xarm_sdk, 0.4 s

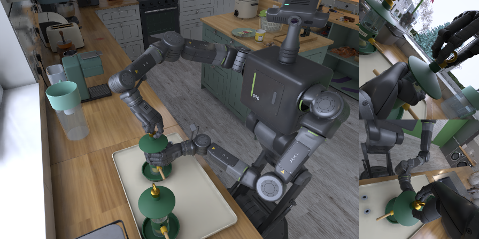R 516 -115 233, 5 -7 -100, -55 83 -8, 26, tips 16 26 124, 24 67 126, 6 67 126, -10 43 56, -22 41 51. L 531 -139 136, 59 -81 -6, -81 -59 0, 22, tips 16 -27 122, 22 -68 124, 4 -59 124, -12 -66 120, -27 -79 109. Base. Camera 757 575 860, -36 -69 -62, -87 49 -3
right.set_servo_cartesian([515.7, -115.1, 233.5, -175.2, 0.3, -146.5])
right.set_gripper_position(228)
right.move_thumb(16.0, 26.3, 124.4)
right.move_index(23.6, 67.0, 126.0)
right.move_middle(5.7, 67.2, 125.8)
right.move_ring(-10.4, 43.0, 55.9)
right.move_little(-21.8, 41.4, 51.2)
left.set_servo_cartesian([531.3, -138.7, 135.6, -176.2, -86.3, -57.7])
left.set_gripper_position(191)
left.move_thumb(16.2, -26.8, 122.4)
left.move_index(21.6, -67.6, 124.0)
left.move_middle(4.5, -59.1, 124.0)
left.move_ring(-11.7, -66.4, 120.3)
left.move_little(-26.8, -78.9, 108.7)
base.move(0.0, 0.0, 0.0)

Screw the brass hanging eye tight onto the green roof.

right.set_servo_cartesian([514.7, -114.6, 233.5, -175.2, -0.1, -94.9])
right.set_gripper_position(271)
right.move_thumb(14.9, 24.6, 124.4)
right.move_index(23.6, 69.3, 126.0)
right.move_middle(5.7, 69.1, 125.7)
right.move_ring(-10.3, 41.2, 61.2)
right.move_little(-21.4, 39.8, 55.8)
left.set_servo_cartesian([531.3, -137.5, 130.0, -183.3, -86.1, -50.4])
left.set_gripper_position(58)
left.move_thumb(15.7, -54.8, 113.3)
left.move_index(20.3, -52.7, 120.2)
left.move_middle(4.7, -49.1, 119.5)
left.move_ring(-12.2, -61.1, 118.9)
left.move_little(-27.1, -75.8, 109.1)
